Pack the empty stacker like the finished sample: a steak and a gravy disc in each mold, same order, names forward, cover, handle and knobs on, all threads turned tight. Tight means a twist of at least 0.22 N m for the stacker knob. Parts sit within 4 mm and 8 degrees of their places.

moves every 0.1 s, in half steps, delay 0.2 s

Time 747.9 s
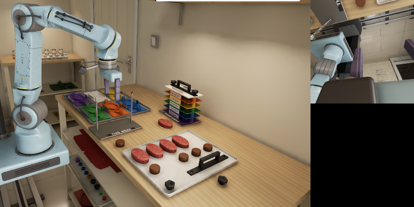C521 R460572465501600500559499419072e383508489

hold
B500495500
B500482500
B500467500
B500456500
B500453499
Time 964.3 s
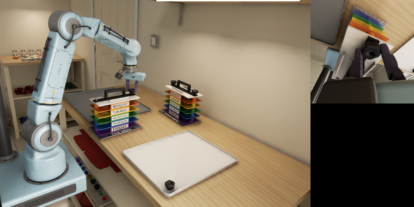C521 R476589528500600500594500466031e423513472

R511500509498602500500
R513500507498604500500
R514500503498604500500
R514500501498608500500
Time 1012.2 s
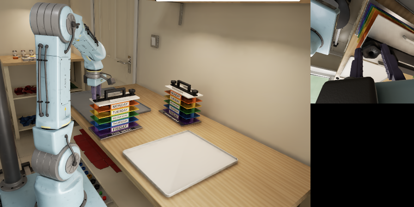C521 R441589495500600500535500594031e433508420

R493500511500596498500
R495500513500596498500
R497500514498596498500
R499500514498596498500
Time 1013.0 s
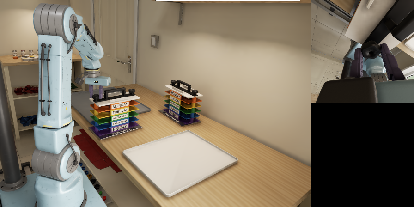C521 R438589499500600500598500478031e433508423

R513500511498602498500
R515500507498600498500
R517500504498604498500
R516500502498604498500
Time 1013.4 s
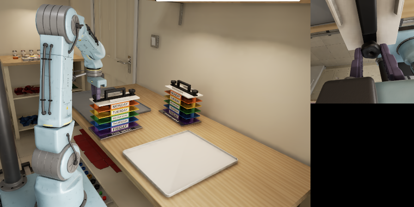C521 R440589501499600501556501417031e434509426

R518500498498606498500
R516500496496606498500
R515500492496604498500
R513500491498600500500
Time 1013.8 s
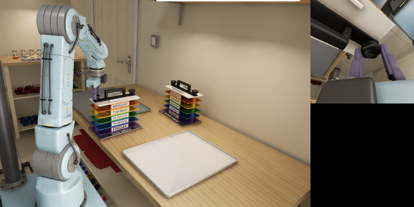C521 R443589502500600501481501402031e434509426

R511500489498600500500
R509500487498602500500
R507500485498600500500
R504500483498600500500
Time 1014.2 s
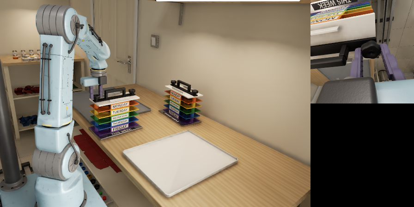C521 R445589501500600501418501443031e434509426

R501500486498588500500
R499500490498552500500
hold
R500500498498502502500
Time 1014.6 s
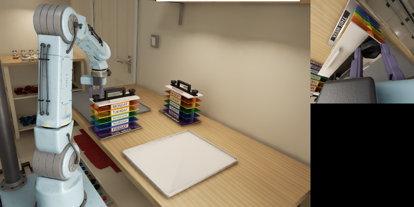C521 R446589498500600501401500510031e434508423

hold
hold
R500498498498500500510
hold
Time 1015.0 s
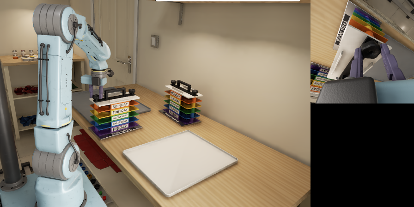C521 R446589498500600501402500518031e434508423

hold
hold
R500502500500494502500
R504502504500472502500
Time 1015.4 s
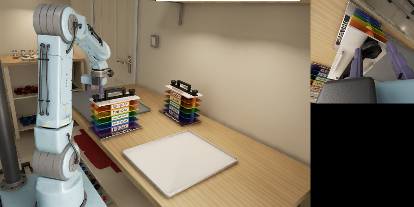C521 R446589497500600500402500518041e434508423

R509500507500448500500
R505500514500424500500
R498500516500408500500
R494500517500402500500
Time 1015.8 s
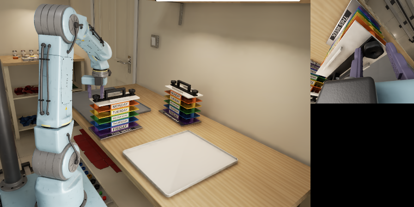C521 R447589499500600500400500490041e434508424

R491500515500400502500
R489500513500398502500
R485500510500396500500
R482500506500394500500
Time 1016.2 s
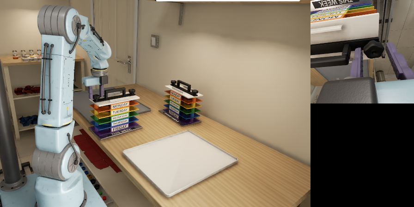C521 R446589502499600500433500426041e435509427

R482500504500394500500
R482500500500396502500
R481500496500392502500
R483500494502396500500
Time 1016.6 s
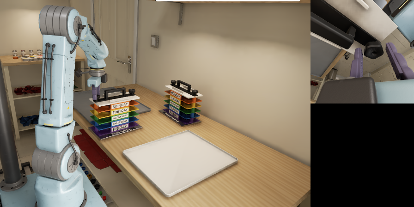C521 R442589503500600500506500400041e435509428

R485500491502396500500
R487500487500398500500
R490500485500398500500
R492500485500402502500
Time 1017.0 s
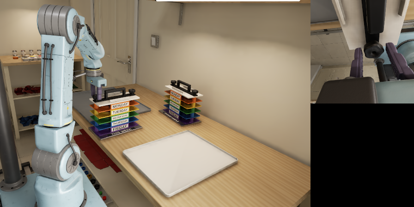C521 R439589502500600500575500433041e434509426

R496500482500402502500
R500500484500404500500
R502498484502402500500
R505500485502406500500
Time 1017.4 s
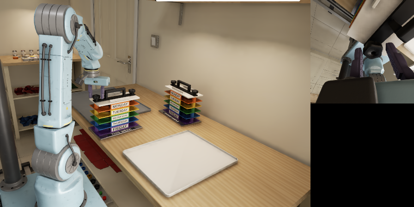C521 R437589498500600500600500501041e434508423

R507500485500406500500
R509500487500408500500
R513500489500406502500
R515500490500406502500
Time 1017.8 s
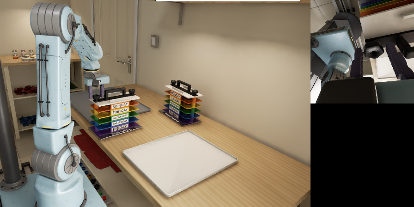C521 R438589495500600500575500566041e433508420

R516500494500408500500
R516500498502406500500
R514500501502420500500
R506500499500458500500
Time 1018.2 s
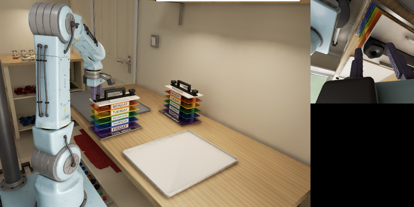C521 R442589493500600500515500599041e433508419

hold
R500500500500498500500
hold
hold
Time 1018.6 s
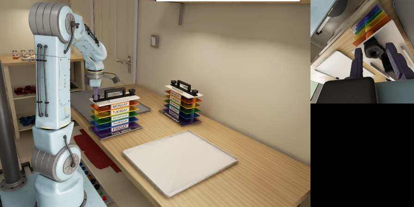C521 R443589493500600500487500599041e433508419

R498500504
R499500508500502500460
hold
R500500502
hold
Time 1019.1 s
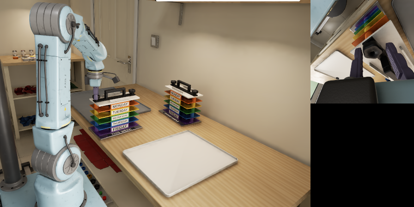C521 R443589494500600500487500599040e433508419

hold
hold
R500500500500506500500
R494500501500540500500
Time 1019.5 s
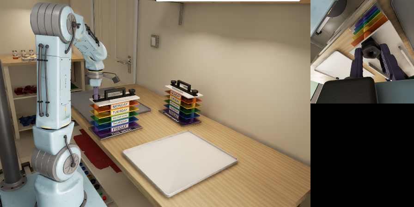C521 R443589494500600500488500599031e433508420

R490500501500576500500
R488500503500592500500
R488500505500594500500
R489500507498596500500
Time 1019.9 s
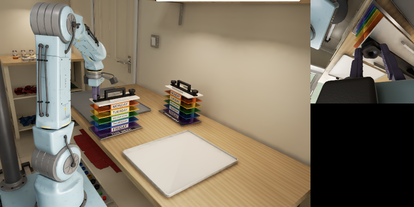C521 R442589494500600500517500599031e433508420

R491500511498598500500
R493500511498596500500
R495500513498596500500
R497500514498596500500
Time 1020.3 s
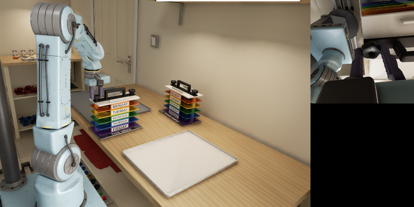C521 R439589496500600501577500564031e433508421

R499500514498598500500
R503500514498598500500
R505500514498596500500
R507500513498598500500
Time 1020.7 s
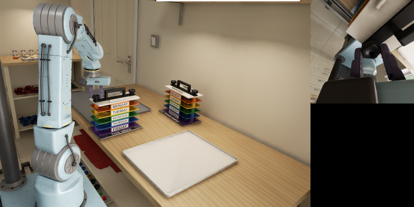C521 R438589498500600501600500496031e434508423

R509500511498598500500
R511500509498600500500
R513500507498598500500
R515500505498598500500
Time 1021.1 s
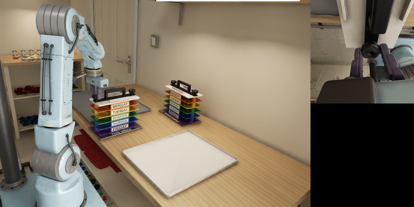C521 R439589501500600501571501430031e434509425

R514500503498592500500
R514500501498586500500
R512500499498578500500
R512500497498574500500
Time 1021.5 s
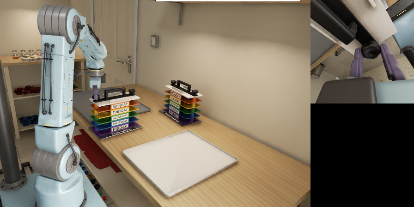C521 R442589502500600501507501400031e435509426

R512500495498574500500
R509500493498574500500
R509500493498574500500
R507500491498574500500
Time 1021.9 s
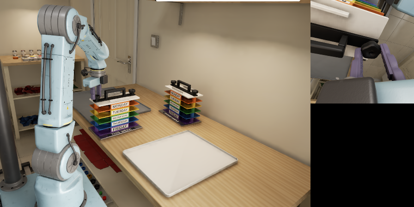C521 R444589502500600501453501412031e435509426

R507500491498574500500
R505500491498560500500
R504500496498534500500
R502500498498514500500
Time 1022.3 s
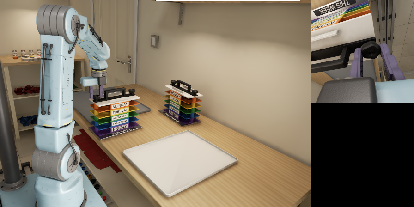C521 R446589500500600501414501449031e435509425

R502500498498508500500
R502500498498508500500
hold
R500500498500506500500
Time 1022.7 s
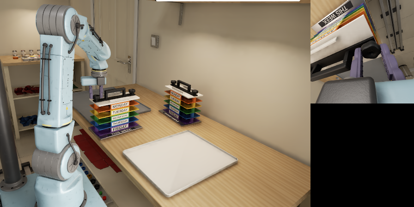C521 R446589500500600500407500462031e434509425

hold
hold
R500500498500502500510
hold
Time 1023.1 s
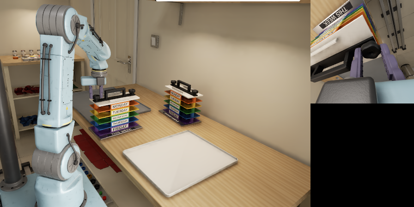C521 R446589500500600500406500465031e434509425

hold
R500500500
hold
hold
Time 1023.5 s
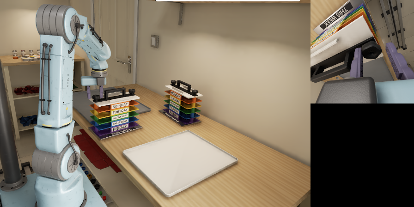C521 R446589500500600500406500466041e434509425

R502498502
R502490502
R502452502
R502418496500496500500
R496424478500478502500
R492448461500458502531
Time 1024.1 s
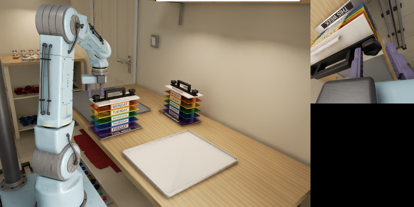C521 R446585500500600500406500466041e434508424

R491462451500446500500
R491464447500442500500
R490464445500442500500
R488462445500442500500
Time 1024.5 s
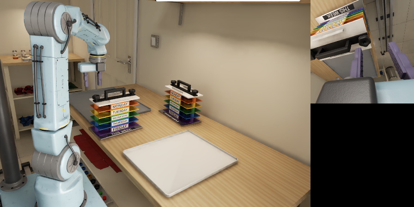C521 R445572492500600501418500442050e431507414

R489462447498444500500
R489462447498444500500
R491466453500450500500
R492474463500460500500
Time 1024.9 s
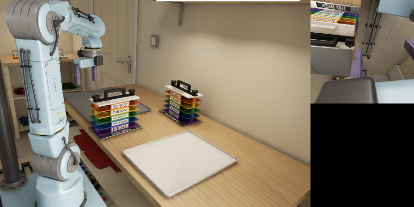C521 R443564481500600500450500413072e428507401

R496486480498476500500
R499496494
hold
hold
